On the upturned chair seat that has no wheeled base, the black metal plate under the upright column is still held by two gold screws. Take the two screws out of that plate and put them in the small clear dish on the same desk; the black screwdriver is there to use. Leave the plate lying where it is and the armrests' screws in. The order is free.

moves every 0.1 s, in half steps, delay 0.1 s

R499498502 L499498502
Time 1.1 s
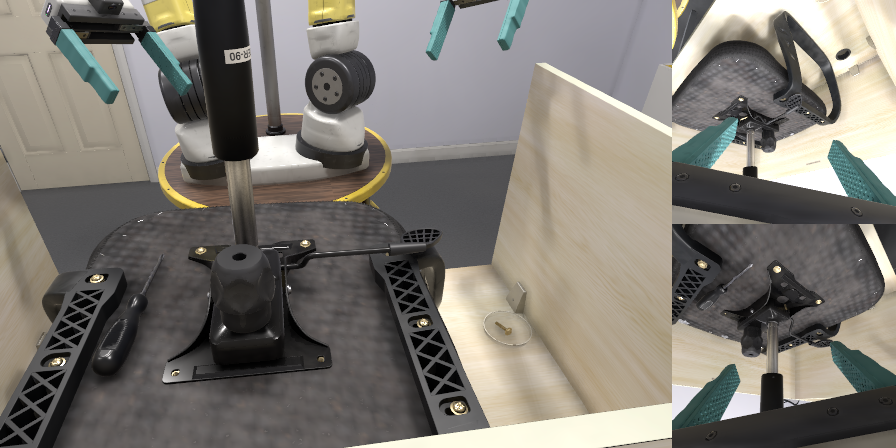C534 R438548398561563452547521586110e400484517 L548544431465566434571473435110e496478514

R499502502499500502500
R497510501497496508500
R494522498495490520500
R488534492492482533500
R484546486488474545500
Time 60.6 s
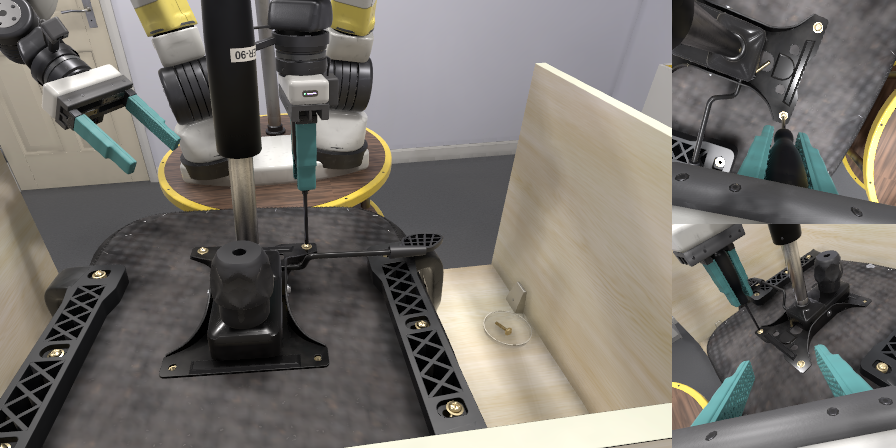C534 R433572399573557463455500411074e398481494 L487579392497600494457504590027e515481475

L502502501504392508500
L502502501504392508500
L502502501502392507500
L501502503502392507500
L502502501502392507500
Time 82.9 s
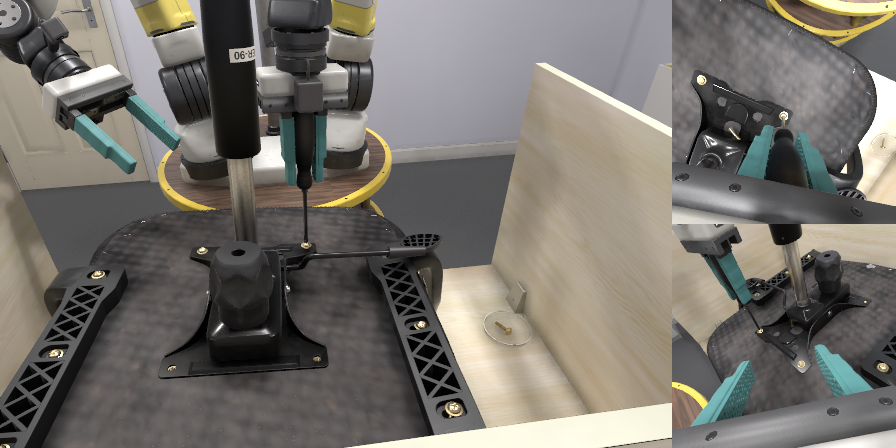C534 R433572399573557463455500411074e398481494 L487579392497600493595505532027e516481476

L500502500502426507500
L498502499502404507500
L498500499504396508500
L500502500502394507500
L500502500502392507500
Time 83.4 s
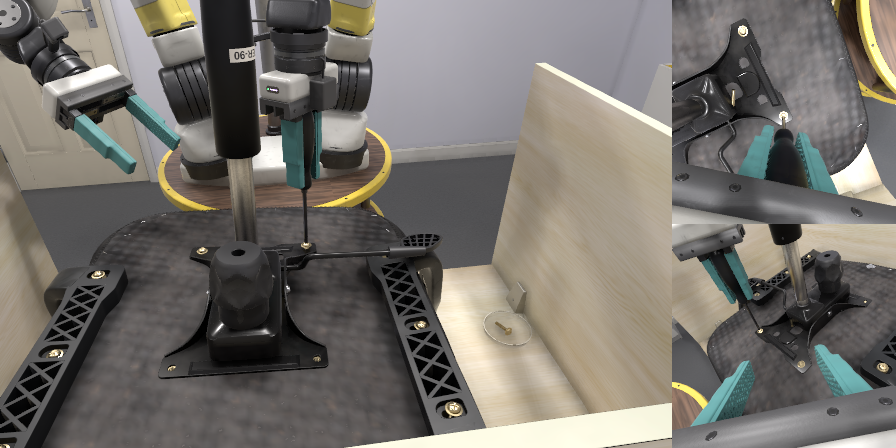C534 R433572399573557463455500411074e398481494 L487579392497600494543506590027e515481475

L500500500502392507500
L500500500501394509500
L500502500502394507500
L500502500502394507500
L503502499502394507500
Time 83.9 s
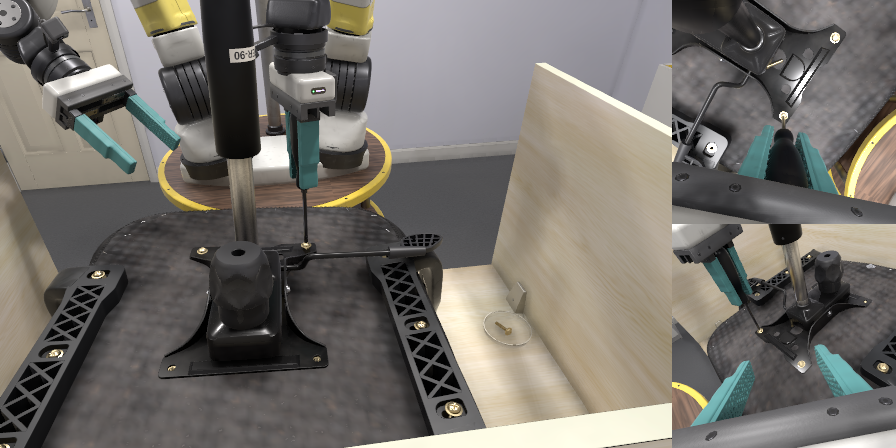C534 R433571399573557463455500411074e398481494 L487579392497600494447504585027e513481475

L503502499501394509500
L502502501502394507500
L502502501502394507500
L504502501502394507500
L504502501502394507500
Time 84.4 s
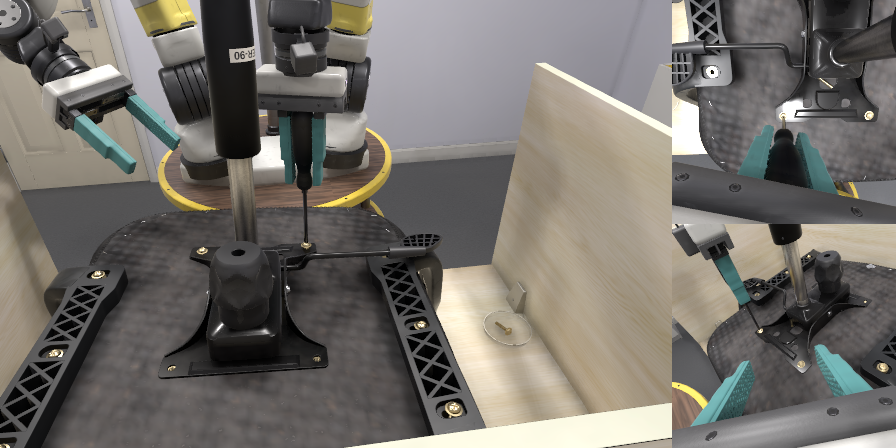C534 R433572399573557463455500411074e398481494 L487579392497600494400497502027e512481476

L501502503502394507500
L501502503502394505500
L501502503502394507500
L503502503502394507500
L503502503502394507500
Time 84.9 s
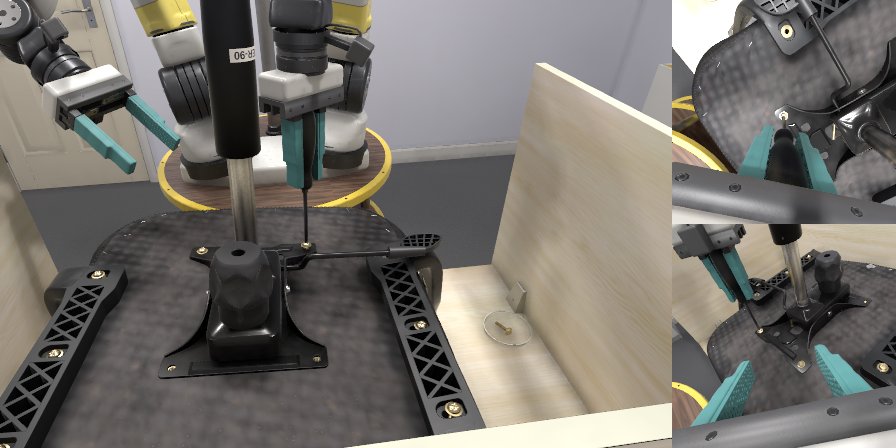C534 R433572399573557463455500411074e398481494 L488579392497600494445493417027e511480476

L501502503502394507500
L501502503502396507500
L501502503502414505500
L501502503501438504500
L501502503501466503500
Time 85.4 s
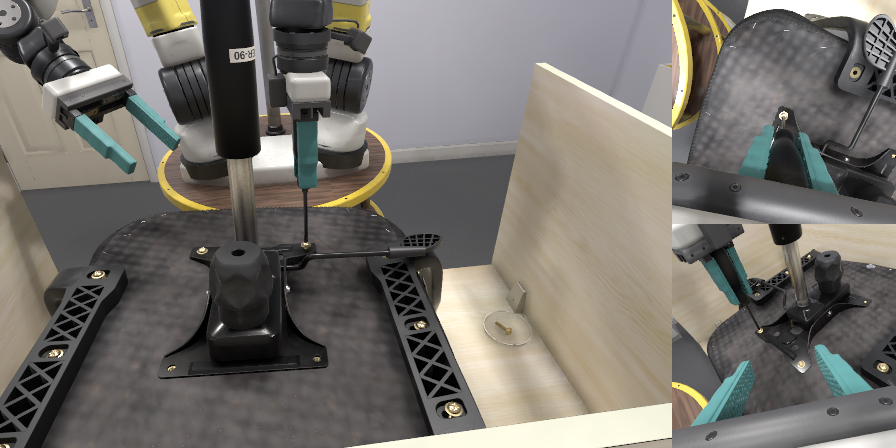C534 R433572399573557463455500411074e398481494 L488579392497600494530495405027e510480477

hold
hold
hold
L501496504
L501492504498504499500
L501490504498524499500
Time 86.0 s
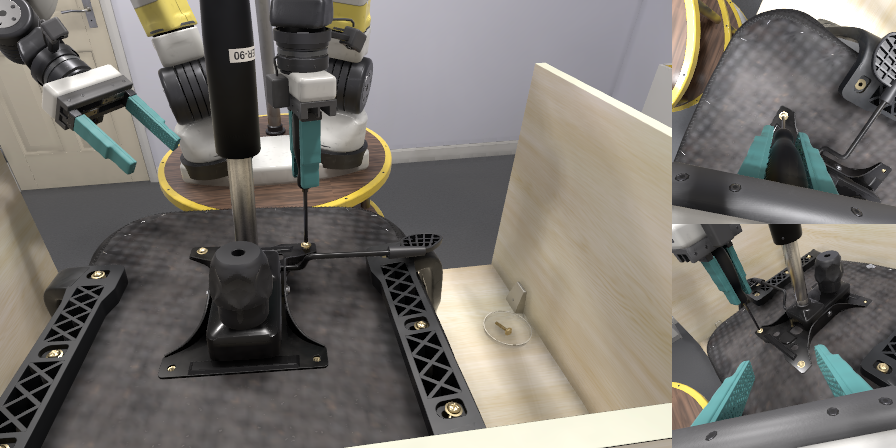C534 R433572399573557463455500411074e398481494 L488578392497600494539495408027e510480477

L501492503499548497500
L502496501498574495500
L502498501496596494500
L502498501496604494500
L500498500496604492500
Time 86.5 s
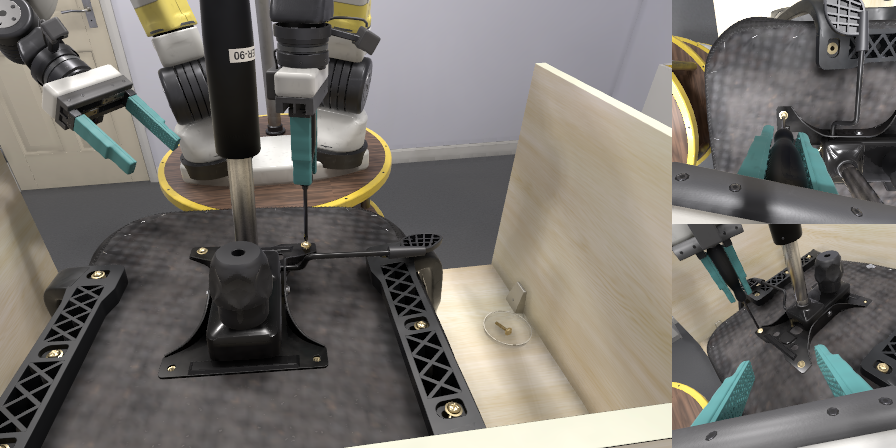C534 R433572399573557463455500411074e398481494 L488577392496600493477493403027e510480477

L500498500496606492500
L499498502496606492500
L499498502496606492500
L499498502496606492500
L499498502498606495500
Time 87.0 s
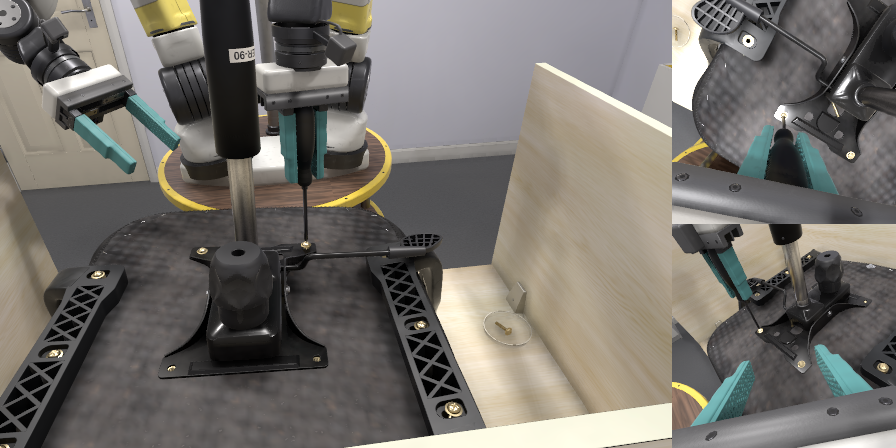C534 R433572399573557463455500411074e398481494 L487577392497600493406495467027e511480477

L499498502498606495500
L499498502496606492500
L499498502496606492500
L499498504496606492500
L501498503496604494500
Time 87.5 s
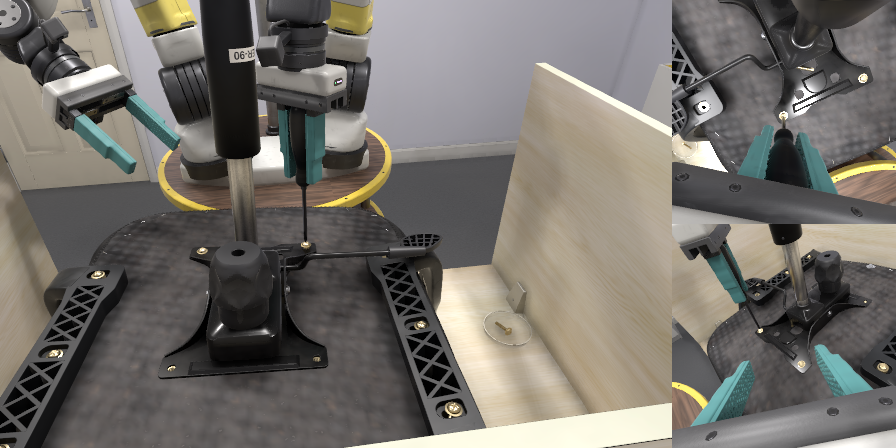C534 R433572399573557463455500411074e398481494 L487577392497600494421501561027e513481476

L501498504496606494500
L501500504496606492500
L501500504496606492500
L501498504496606492500
L501498504496606494500
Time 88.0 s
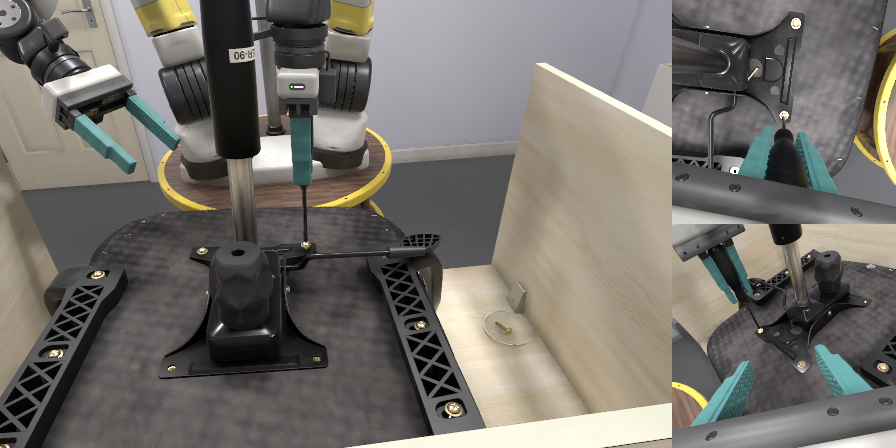C534 R433572399573557463455500411074e398481494 L487577392497600493509507599027e514481476

L501498504496604494500
L501498503496604492500
L501498503496602492500
L503498503498586495500
L501498504499562497500
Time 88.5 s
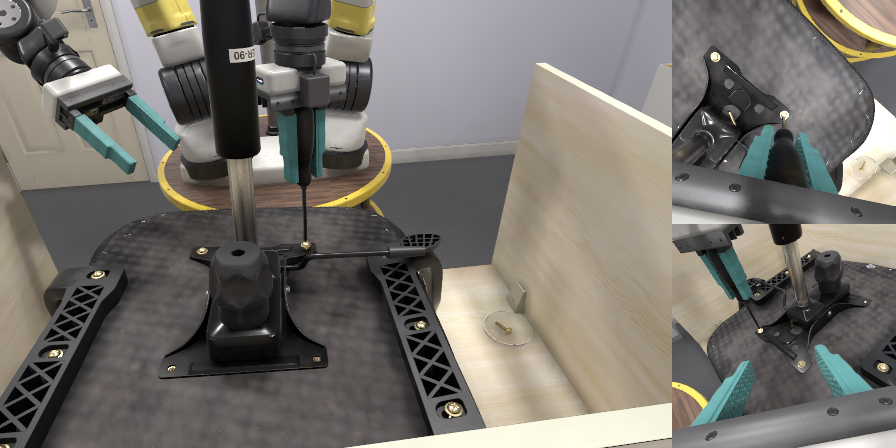C534 R433572399573557463455500411074e398481494 L487577392497600493587506549027e515481476

L501500503499534497500
L499502502
L501506503
L501508503499496502500
L499506502501476503500
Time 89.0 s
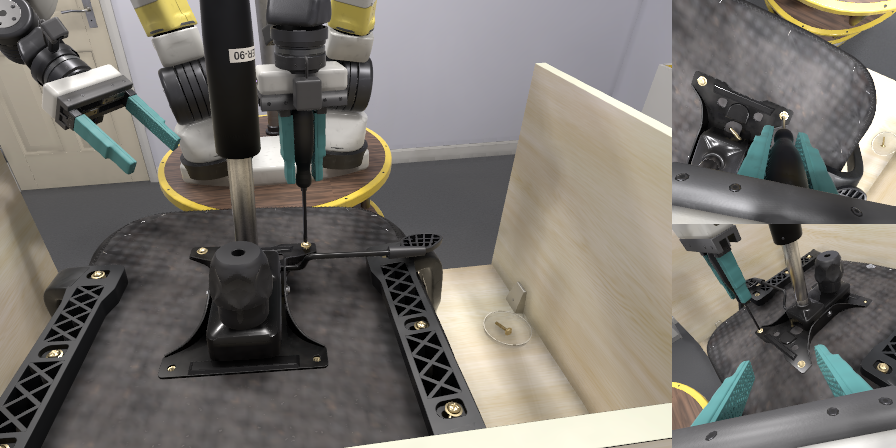C534 R433572399573557463455500411074e398481494 L487578393497600493595505529027e516481476

L497502501501452504500
L497502501502426505500
L498502499504404508500
L498502499503394510500
L500502500501394509500
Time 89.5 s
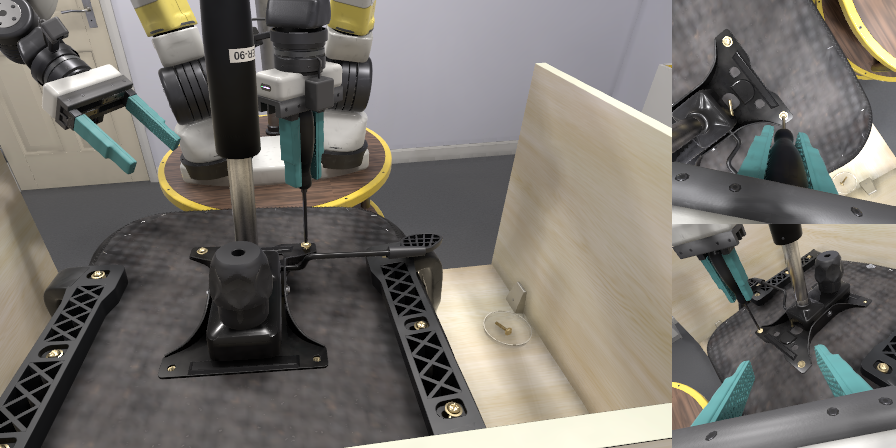C534 R433572399573557463455500411074e398481494 L487579392497600494560506580027e515481476

L500502500502394507500
L500500500502392507500
L501502498502392507500
L501502498502392507500
L501502498502394507500
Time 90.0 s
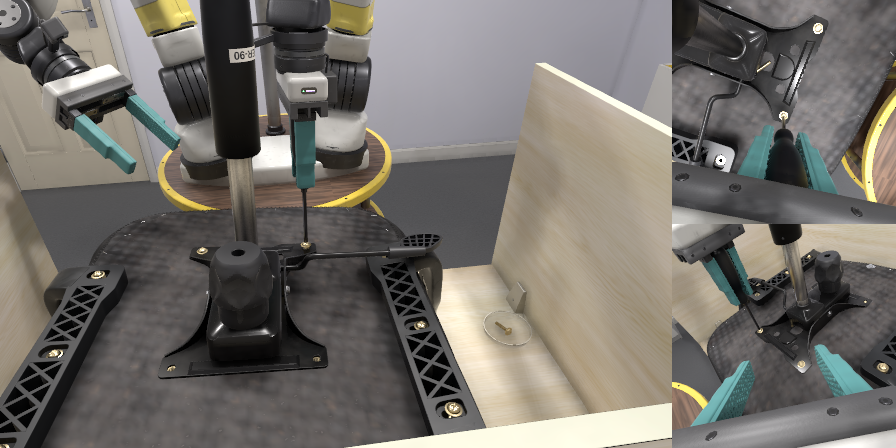C534 R433572399573557463455500411074e398481494 L487578392497600494465505594027e513481476

L502502501502394507500
L502502501502392507500
L502502501502392507500
L502502501502392507500
L504502501502394507500
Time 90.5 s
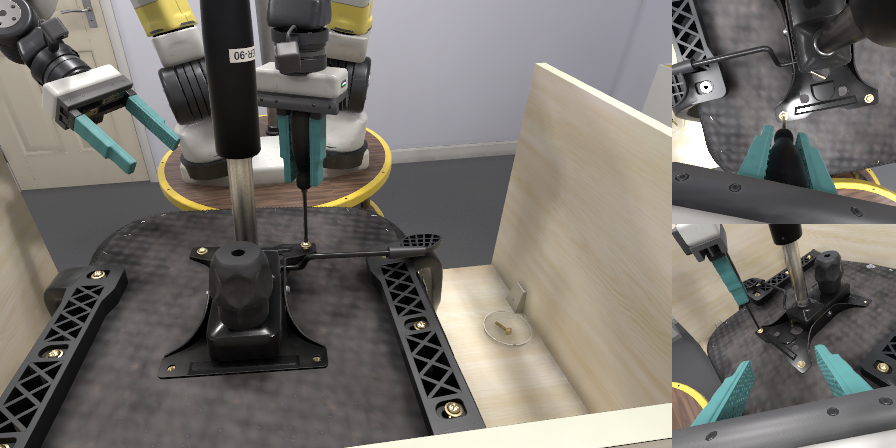C534 R433572399573557463455500411074e398481494 L487578392497600494402498521027e512481476

L504502501502394507500
L504502501502392507500
L501502503502392505500
L501502503502394505500
L503502503502394507500
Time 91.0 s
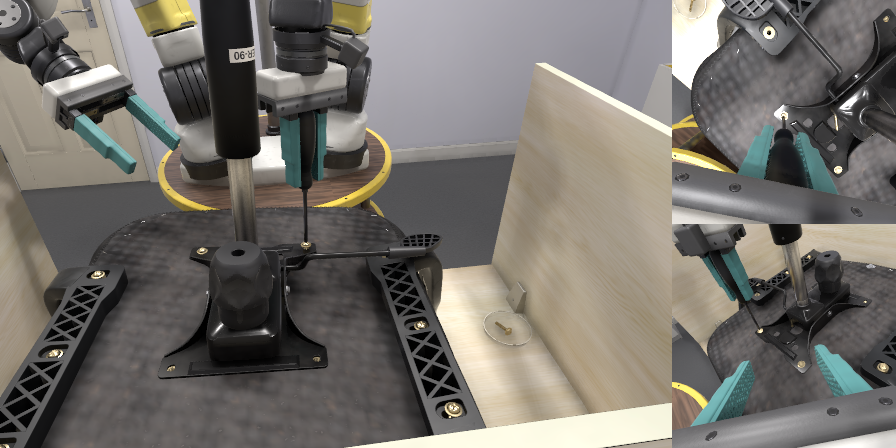C534 R433572399573557463455500411074e398481494 L487578392497600494429493430027e511480476

L503502503502394507500
L501502503504394508500
L501502504504396506500
L501502504502414505500
L501502504501438504500
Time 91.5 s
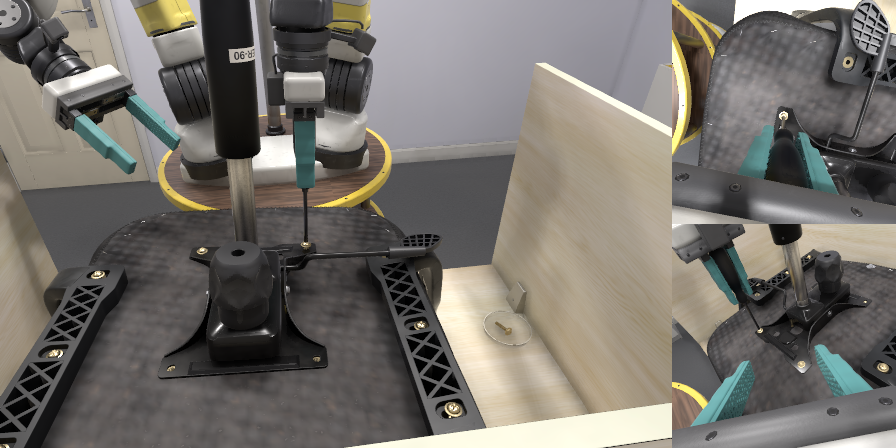C534 R433572399573557463455500411074e398481494 L488578392497600494518494402027e510480477

L501502503501466503500
hold
L501502503500498500500
hold
hold
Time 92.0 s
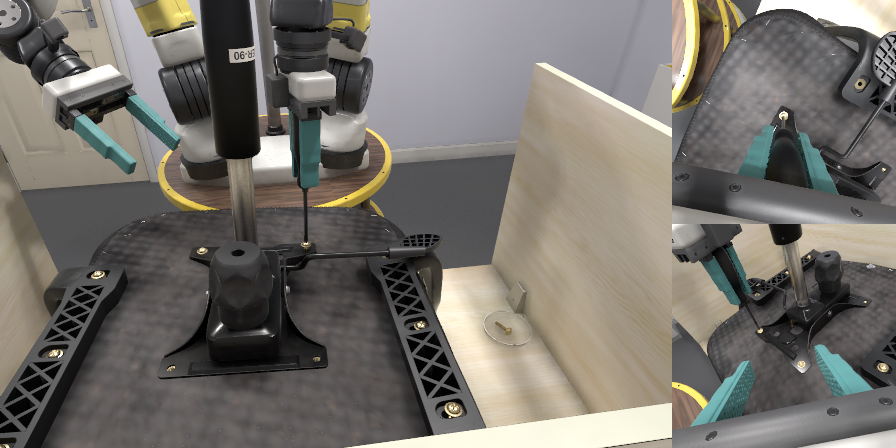C534 R433572399573557463455500411074e398481494 L488578392497600493539495408027e509480477

L501496503
L501492503500504500500
L501490503499522497500
L501492503499546497500
L501496503498574495500
L502498501496596494500
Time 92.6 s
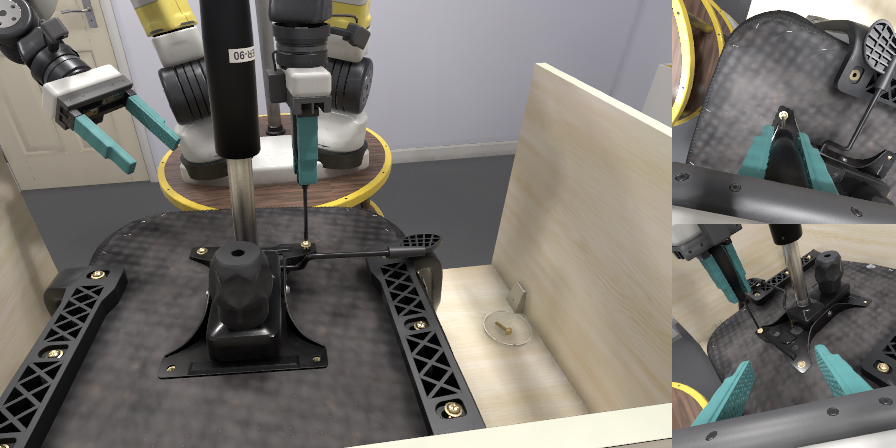C534 R433572399573557463455500411074e398481494 L488577392497600493522494403027e510480478

L500498500496604494500
L500498500498604493500
L500498500496606492500
L499498502496606494500
L499498502496606494500
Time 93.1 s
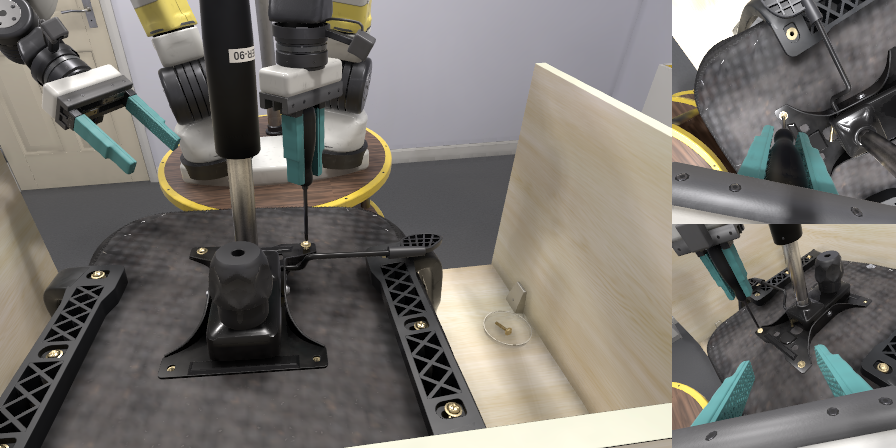C534 R433572399573557463455500411074e398481494 L488577392497600493433493426027e511480477

L499498502496606492500
L499498502496606492500
L499498502496606492500
L499498502496606492500
L499498502496606492500
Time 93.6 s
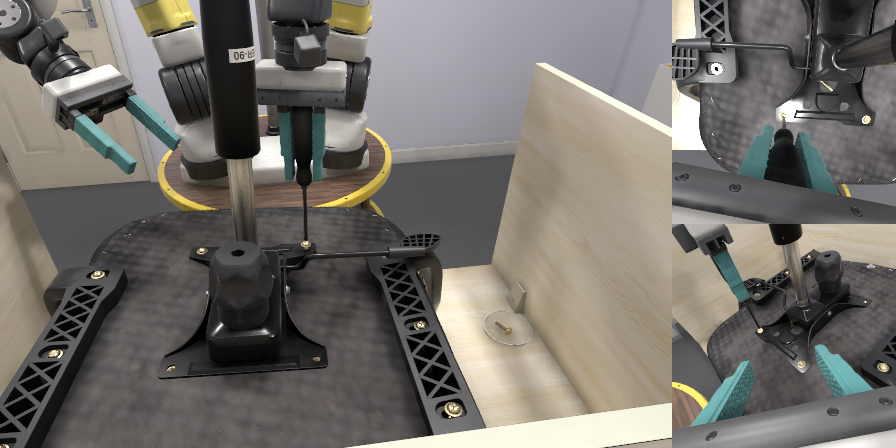C534 R433572399573557463455500411074e398481494 L487577392497600493401498516027e512480477

L501498503498606493500
L499498504498606493500
L499500504496606494500
L501500504496606494500
L501498504496604494500
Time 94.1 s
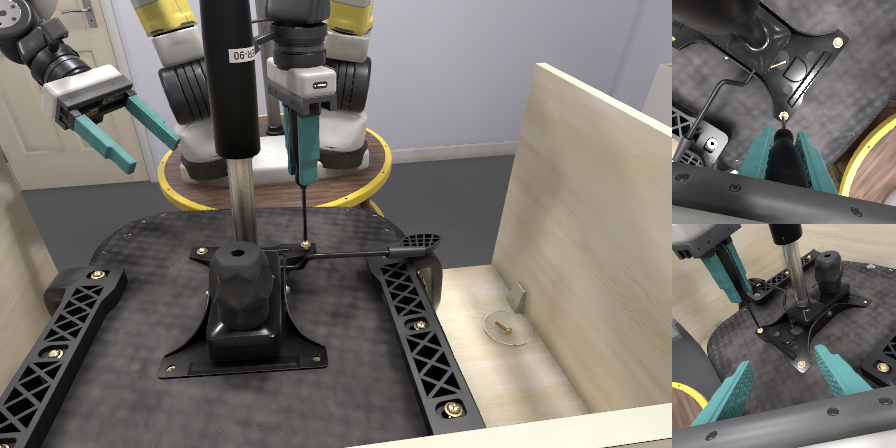C534 R433572399573557463455500411074e398481494 L487577392497600494460505592027e513481476

L501498504496604492500
L501498504496606492500
L501498504496606492500
L501498504496606494500
L503498503496602494500
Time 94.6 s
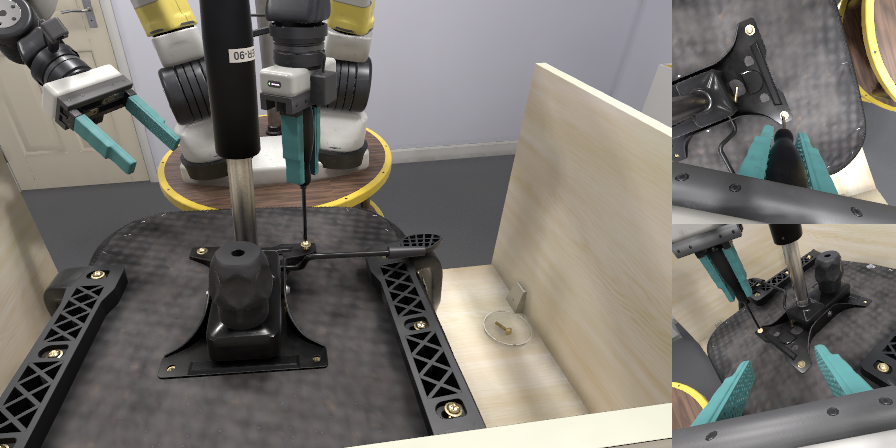C534 R433572399573557463455500411074e398481494 L487577392497600493555507583027e514481476

L501498503498584495500
L501498503498562495500
L501500503499534497500
L501502503
L501506503
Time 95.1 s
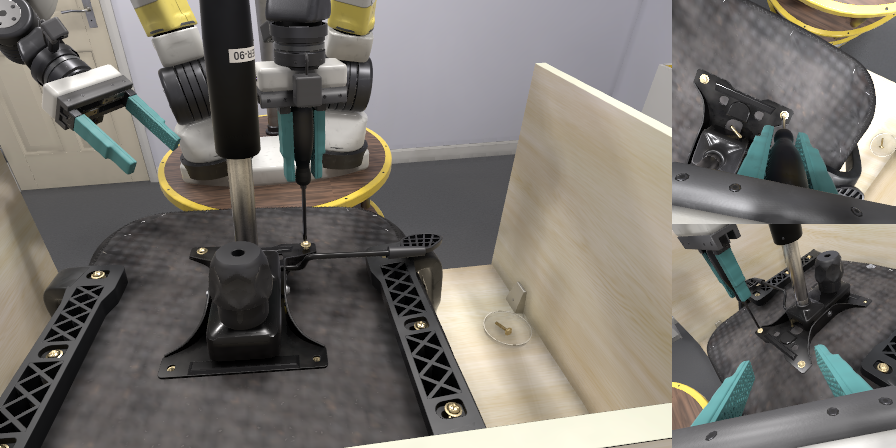C534 R433572399573557463455500411074e398481494 L487577392497600493595505530027e515481476

L501508503500496500500
L499506502499478502500
L499502502501454504500
L498502499502426507500
L498502499504404508500
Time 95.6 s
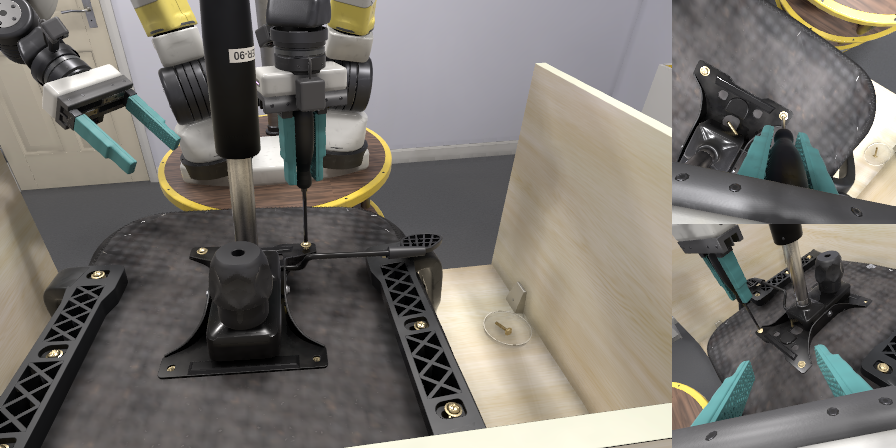C534 R433571399573557463455500411074e398481494 L487578393497600493589506545027e515481476

L498502499504394508500
L498502499502392507500
L498502499502392507500
L500502500502394507500
L500502500501394509500
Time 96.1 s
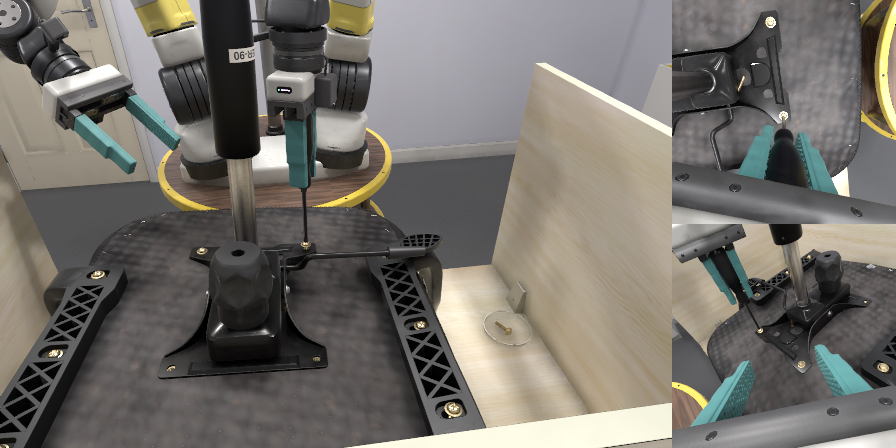C534 R433571399573557463455500411074e398481494 L487578392498600494515506599027e514481475

L500502500501392509500
L501502498502392507500
L501502498502392507500
L503502499502392507500
L502502501502392507500
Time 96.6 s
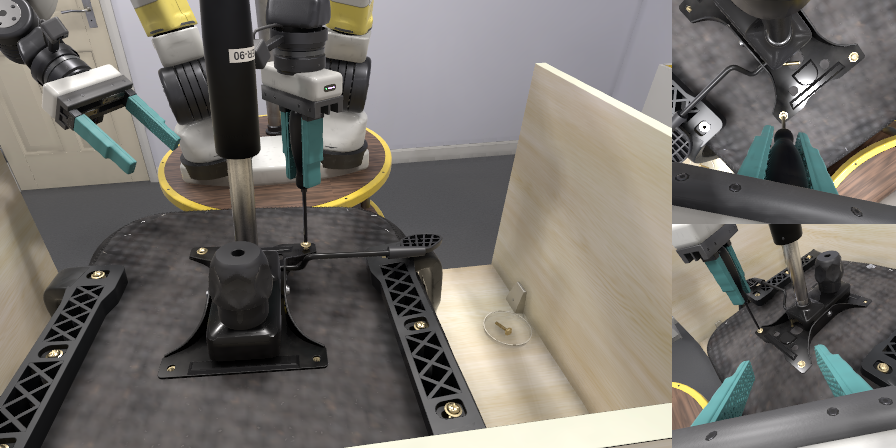C534 R433572399573557463455500411074e398481494 L487578392497600494425502566027e512481475

L502502501502392507500
L504502501502392507500
L504502501502392507500
L504502501502392507500
L501502503502392505500
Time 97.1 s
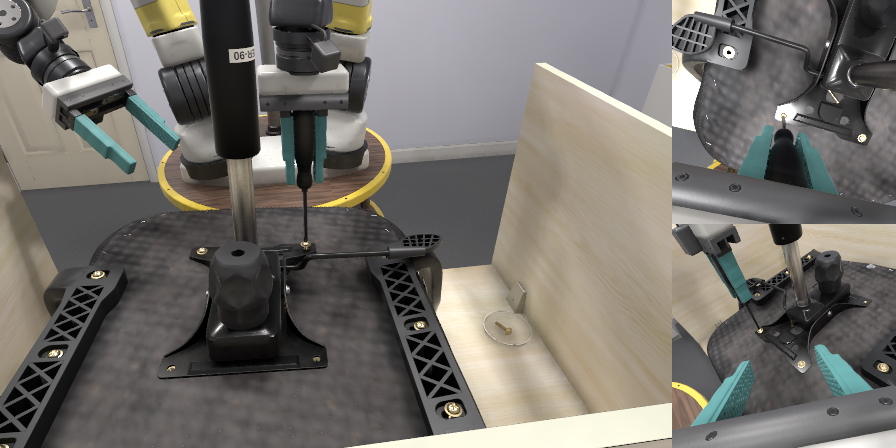C534 R433572399573557463455500411074e398481494 L487578392496600494404495473027e511481476

L501502503502392505500
L503502503502392505500
L503502503502392507500
L503502503502394507500
L501502504502396505500
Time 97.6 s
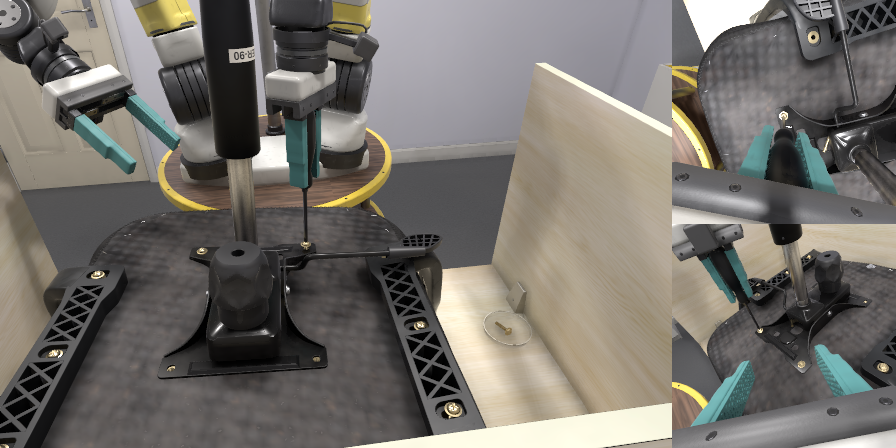C534 R433572399573557463455500411074e398481494 L488578392497600493472493404027e510480477

L501502504502414505500
L501502503502436505500
L501502503501464503500
hold
hold
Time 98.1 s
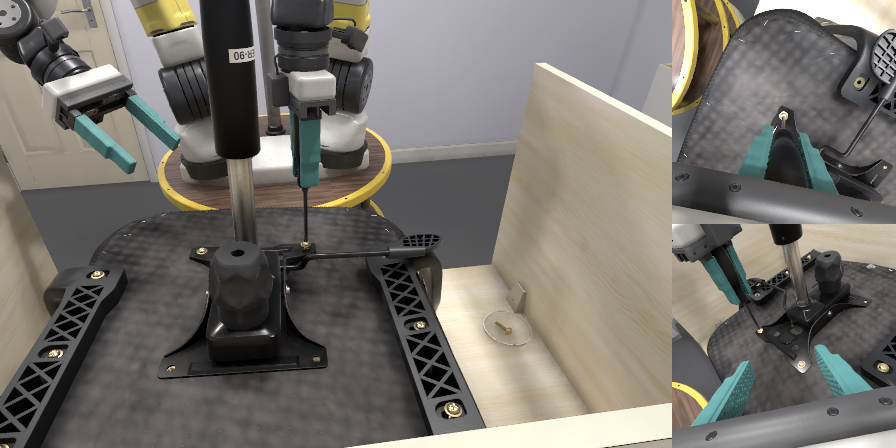C534 R433572399573557463455500411074e398481494 L488578392497600493538495408027e509480477

hold
L501496503
L501492503500502500500
L501490503499522497500
L501492503499548497500
L499496502498574495500
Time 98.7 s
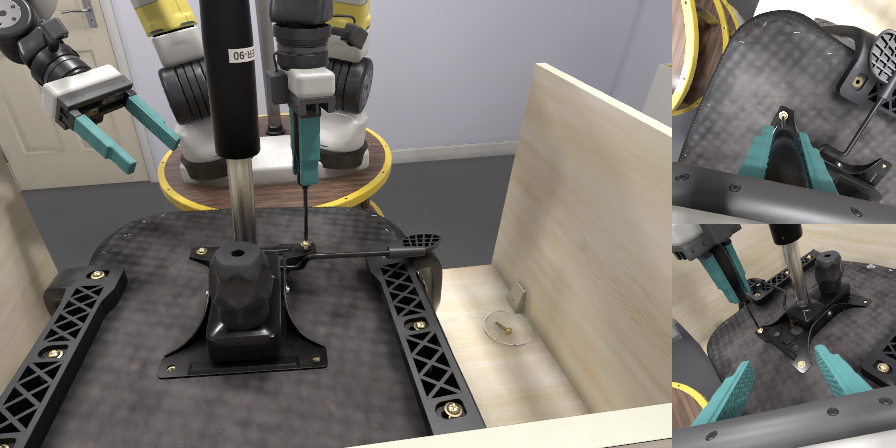C534 R433572399573557463455500411074e398481494 L488577392497600493532495405027e509480478

L502498501496594494500
L502498501496604494500
L500498500498606493500
L500500500496604492500
L500498500496604494500
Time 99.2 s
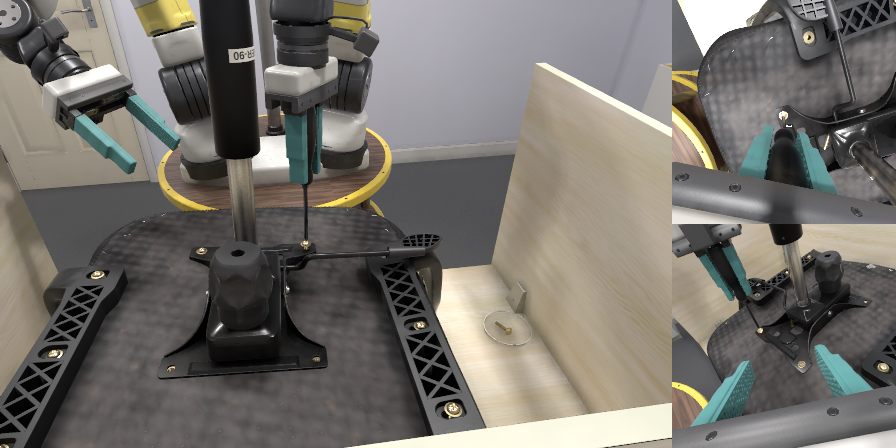C534 R433571399573557463455500411074e398481494 L488577392497600493449493414027e510480477

L499496502496606494500
L499498502496606492500
L499500502496606492500
L499498502496606492500
L499498502496606492500
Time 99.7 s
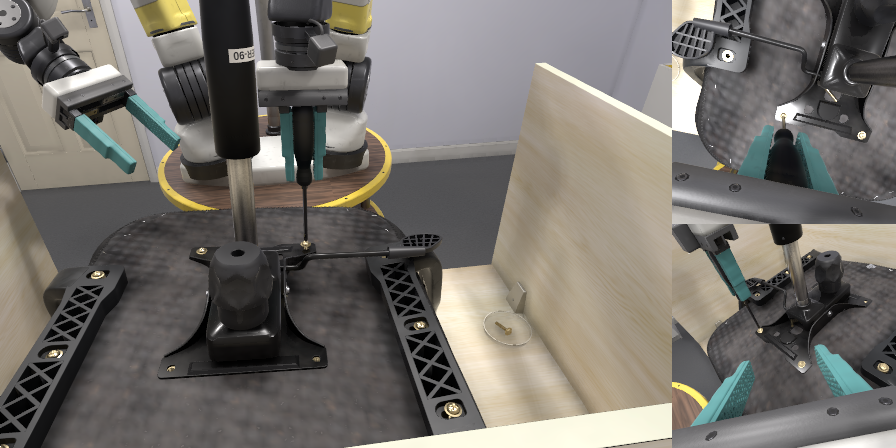C534 R433572399573557463455500411074e398481494 L487577392497600493400497506027e512480477

L499498502496606492500
L499498504498606493500
L501498504498606493500
L501498504496606494500
L499498504496606494500
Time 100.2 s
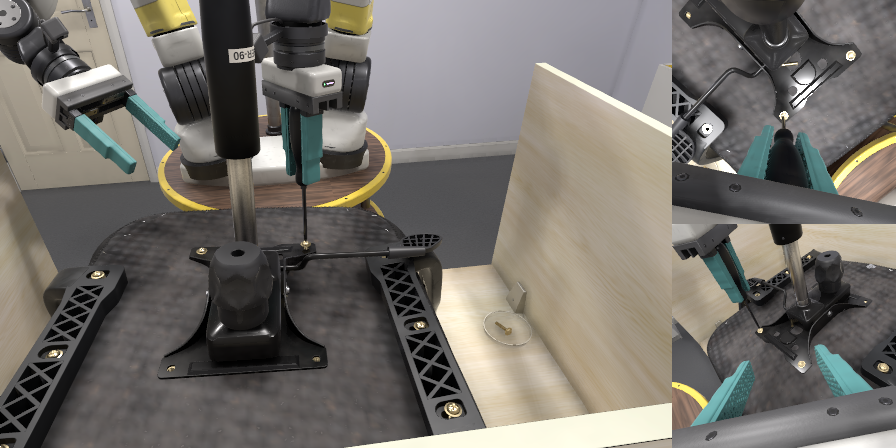C534 R433572399573557463455500411074e398481494 L487577392497600494443503582027e513481476

L501498504496606492500
L501498504496606492500
L501498504496606494500
L501498504496604494500
L503500503496604492500
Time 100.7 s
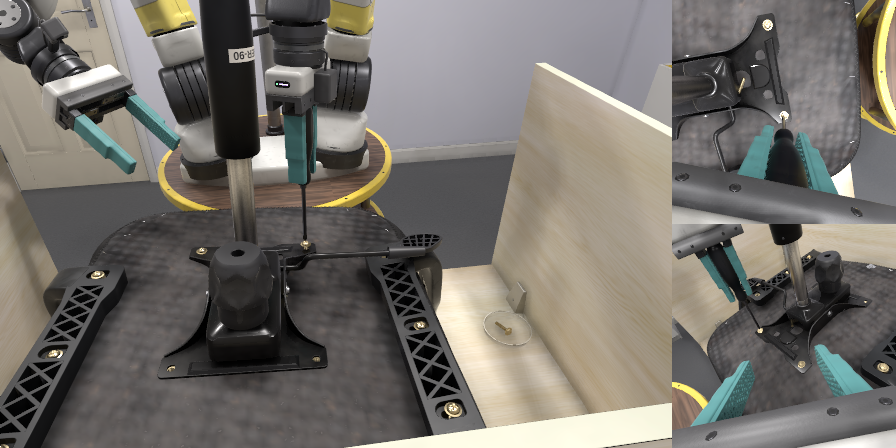C534 R433572399573557463455500411074e398481494 L487577392497600493538507592027e514481477

L501500503496602492500
L501498503498586495500
L501498504497562497500
L501500503498534499500
hold
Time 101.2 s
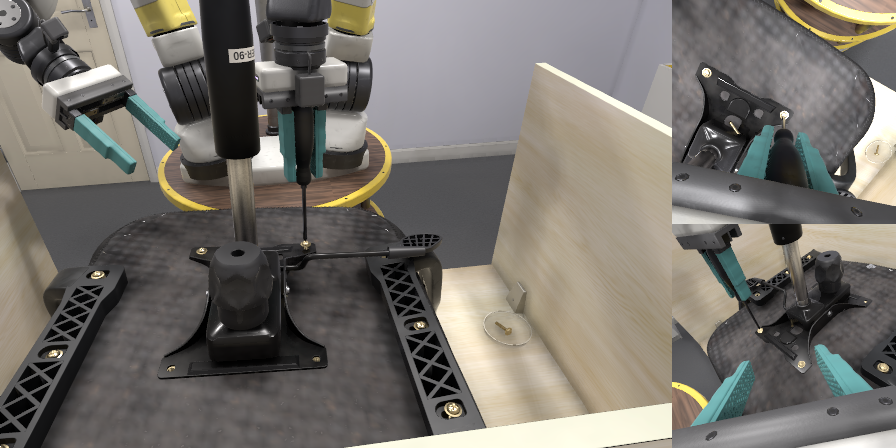C534 R433572399573557463455500411074e398481494 L487577392497600493594505534027e515481477

L501504503
L501508503500496500500
L501508503502476501500
L499508502503452503500
L499508502502426505500
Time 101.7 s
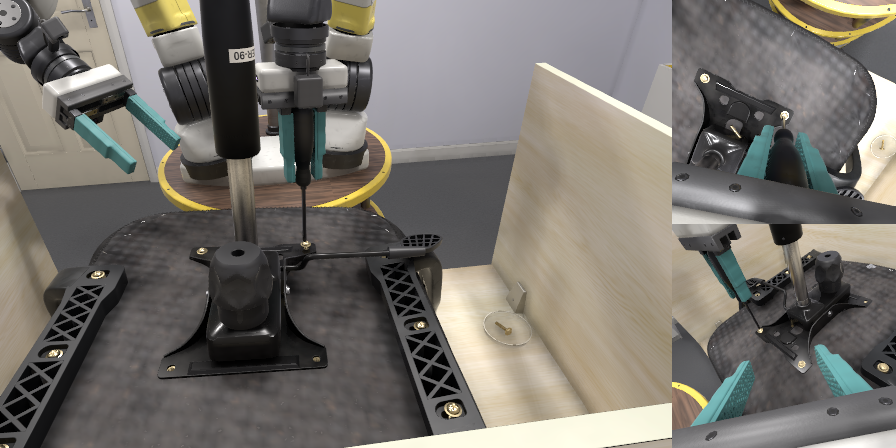C534 R433571399573557463455500411074e398481494 L487577392497600493593506536027e515481476

L499508502502404505500
L500508500504394508500
L500508500504392508500
L502508501504392508500
L502508501504392506500
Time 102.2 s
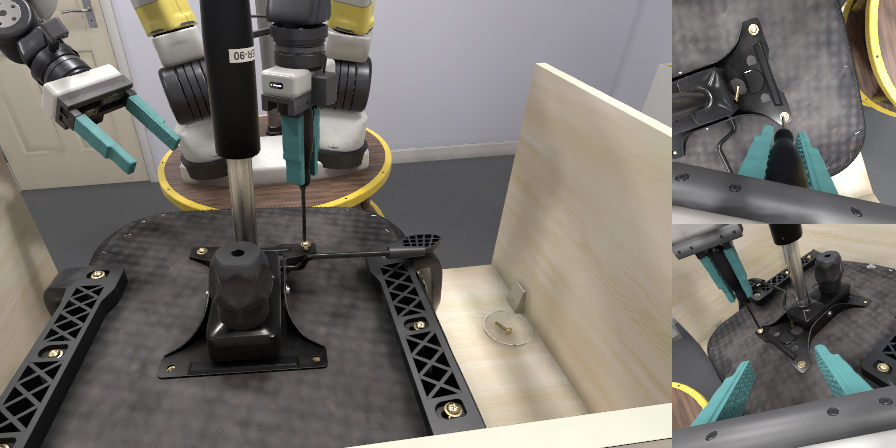C534 R433572399573557463455500411074e398481494 L487577392496600493534507594027e514481476

L502508501504392506500
L502508501504392506500
L504508501502392507500
L504508501502392505500
L504508501504392506500
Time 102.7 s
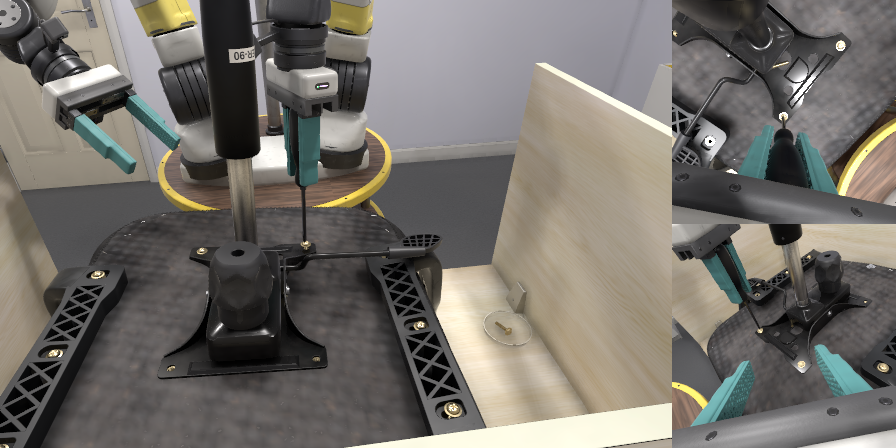C534 R433572399573557463455500411074e398481494 L487577392496600493439503579027e513481476

L504508501504392506500
L504508501504392506500
L503508503504392508500
L503508503504392508500
L504500501502394507500
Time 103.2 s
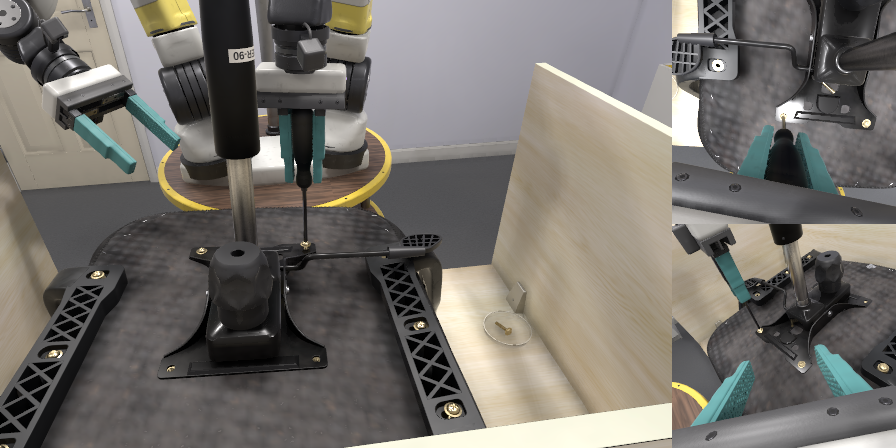C534 R433572399573557463455500411074e398481494 L487578392496600494400496492027e511481476

L501500503502394505500
L501500503502392505500
L501500503502394505500
L503500503502394507500
L502500505502394507500
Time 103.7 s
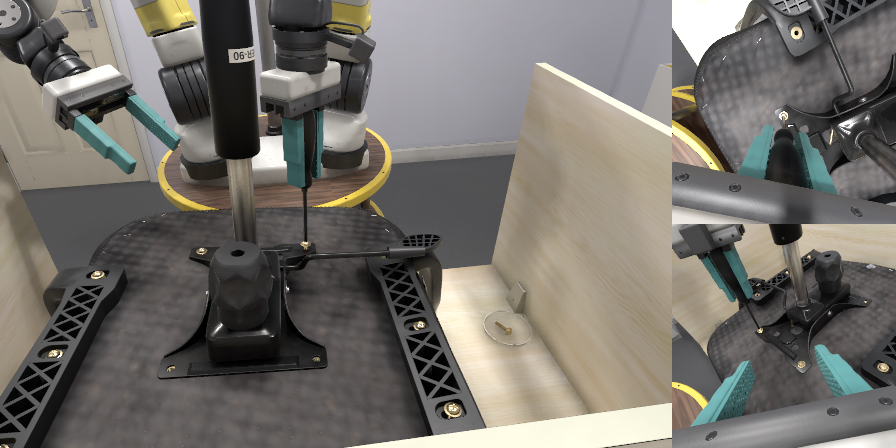C534 R433572399573557463455500411074e398481494 L487578392497600494453493412027e510480477

L501500504502398507500
L501500503502416505500
L501500503503438503500
L501502503501466503500
L501502503500488500500
